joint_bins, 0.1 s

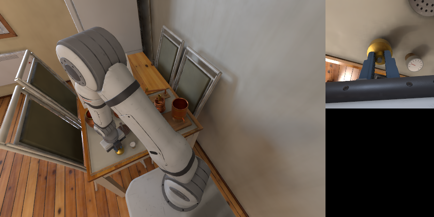R joints -33 33 132 0 15 11, 382 208 60, 1 0 -100, 39 -92 0, 17. Torso joints 483. Camera -6 118 772, 58 -27 -77, -42 -91 0

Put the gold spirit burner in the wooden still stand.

132 118 130 128 136 123 0 128
